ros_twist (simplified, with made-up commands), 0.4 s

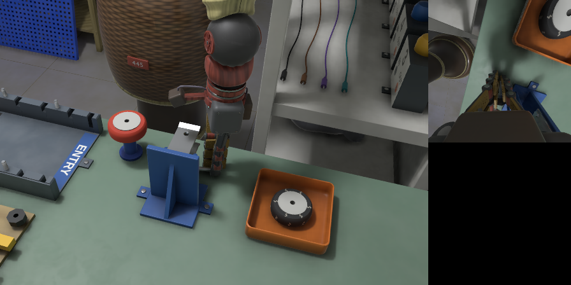R 480 315 20, 4 -4 -100, 89 46 1, 6. Camera 1018 484 646, -67 -22 -71, -34 94 4

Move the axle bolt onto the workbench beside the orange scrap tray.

twist: {linear: {x: -0.032, y: 0.060, z: 0.008}, angular: {x: 0.00, y: 0.00, z: 0.00}}
gripper: {position: 0.004}
